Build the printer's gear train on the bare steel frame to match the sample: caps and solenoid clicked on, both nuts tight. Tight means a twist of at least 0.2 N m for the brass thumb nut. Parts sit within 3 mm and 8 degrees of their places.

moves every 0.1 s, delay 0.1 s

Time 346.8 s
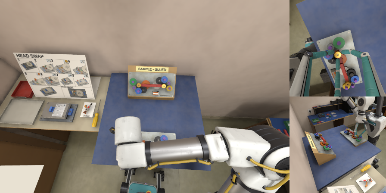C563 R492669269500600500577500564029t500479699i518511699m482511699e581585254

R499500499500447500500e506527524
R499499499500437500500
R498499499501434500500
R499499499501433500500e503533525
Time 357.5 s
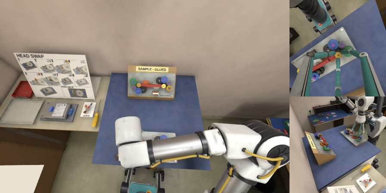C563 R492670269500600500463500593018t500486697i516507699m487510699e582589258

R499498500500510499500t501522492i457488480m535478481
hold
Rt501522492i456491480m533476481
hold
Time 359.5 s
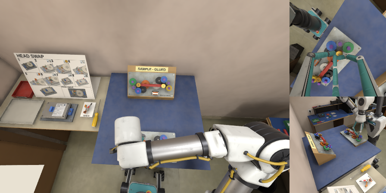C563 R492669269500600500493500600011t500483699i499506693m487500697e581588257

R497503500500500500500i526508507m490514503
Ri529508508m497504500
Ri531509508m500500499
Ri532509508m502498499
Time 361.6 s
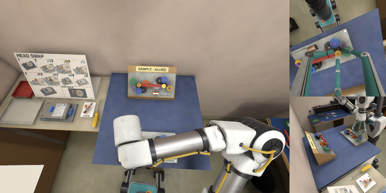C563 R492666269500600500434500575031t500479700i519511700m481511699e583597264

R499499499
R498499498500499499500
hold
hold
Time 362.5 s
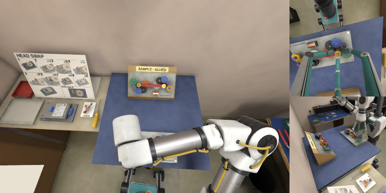C563 R492667269500600500430500571031t500479700i519511700m481511699e583598265

R499505500
hold
hold
hold
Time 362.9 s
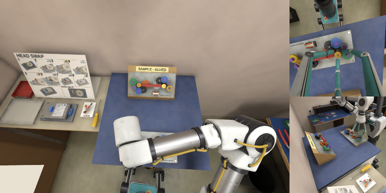C563 R492669269500600500430500571031t500479700i519511700m481511699e583599266

Rt500506500i495497500m504498500
hold
Rt500506500m504498500
Rt500501500i499500500m504498501
Rt500511496i487492495m511493496
Rt500520492i476486489m522487490
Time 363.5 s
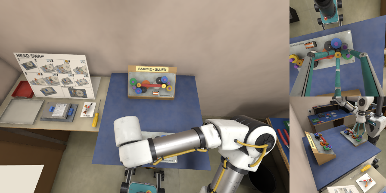C563 R492669269500600500430500572020t500484700i515509699m486508700e583599266

Rt500517494i480488492m518490492
Rt500514495i483489493m516491493
Rt500514495
Ri483488493
Rt500515495i482488493m517491493
hold
Rt500516494i481487492m518490492
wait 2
R499499499500505500500t500517494i480487491m519490492
R499499499500511500500t500518494i479486491m521489492
R499499499500514500500i478485491m521489491
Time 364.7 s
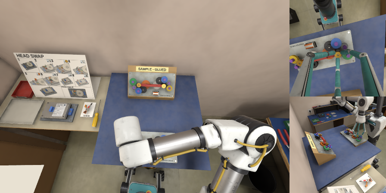C563 R492669269500600500434500575019t500485699i515508699m487509699e583598265

R499499499500514500500m521488491e503493493
R499499499500510500500i477487490m520487491
hold
R498499499t500517494i476489491m517486492
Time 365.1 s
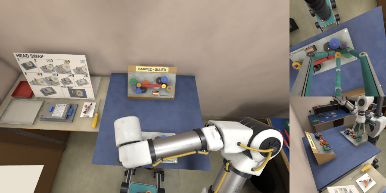C563 R492669269500600500445500583019t500485699i516507699m488510698e583596263

Rt500518494i475489490m519484491
Rt500521492i471487488m521483489
R498499499500501500500t500524490i467485485m526480486
R499499499500506500500t500524491m526480487
R499499499500511500500t500524491i467485485m526479486
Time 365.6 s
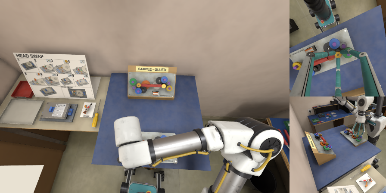C563 R492669269500600500445500584018t500485698i515507699m488510698e583595263

R499499499501514500500t500525490i465484483m527478485
R498499499501515500500
Ri464485484
R498498499500506500500
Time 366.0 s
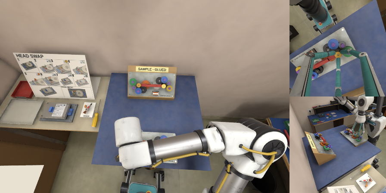C563 R492669269500600500459499591018t500485698i516506699m488510698e583593261

Rt500526490i463486483m527476485
hold
hold
R499499499500505500500t501525490i463486483m526476485
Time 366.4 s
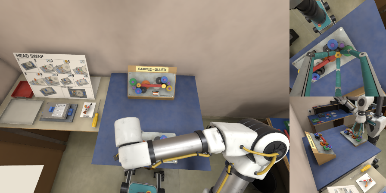C563 R492669269500600500462500592018t500485698i515507699m488510698e583593261

R499499499500511500500
R499499499500515499500
R499498499500515499500
R498498499500511499500i463487484m526475485
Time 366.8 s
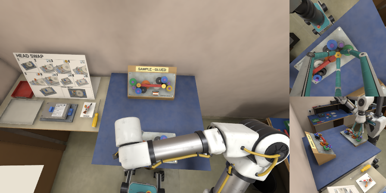C563 R492669269500600500473500596018t500486698i515507699m488510698e582591259

hold
R499499499500502500500t501525491i462488483m526474485
hold
hold
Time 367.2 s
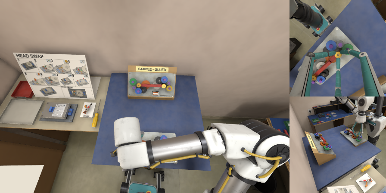C563 R492669269500600500480500598018t500486699i515507699m488509698e582591259

R499499499500506500500
R499499499500511500500t501524491i463489484m525474485
R499498499500515500500e501492492
R499498499500515500500
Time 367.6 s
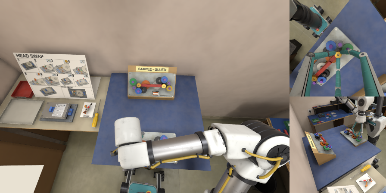C563 R492669269500600500487500599018t500486699i515508699m488509698e582590258

R499498499500511500500
hold
hold
hold
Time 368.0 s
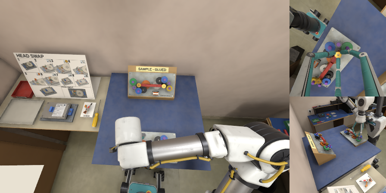C563 R492669269500600500498500600018t500485699i515507699m488509698e582588256

Rt501524491m524473485
hold
Rt501524491i462490483
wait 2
R499498499500506499500
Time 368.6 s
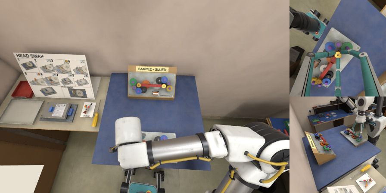C563 R492669269500600500498500600018t500485699i515508699m487509698e582588256

R499498499500512499500e500503503
R499498499500516500500t501524491i461490483m524472485e503507505
R499498499500516500500
R499498499501511500500
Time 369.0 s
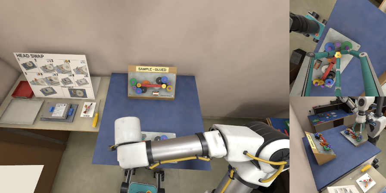C563 R492669269500600500511500599018t500485699i515508699m487509698e583589257

R499498499
Rt501524491i461491483
Rt501524491m524471484
Rt501524491m523471485
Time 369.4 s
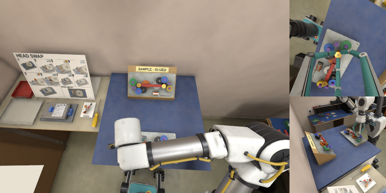C563 R492669268500600500517500598018t500485699i515508699m487509698e582588256

R499498499500502500500t501524491
R499498499500505500500t501524491
R499498499500508500500t501524491
R499498499500510500500t501524491
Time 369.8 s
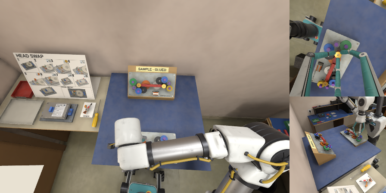C563 R492669268500600500521500598018t500485699i515507699m487508698e582588256

R499498499500510500500t501524491i460492482
R499498499500508500500t502524491m524471484
Rt502524491
Rt502524491
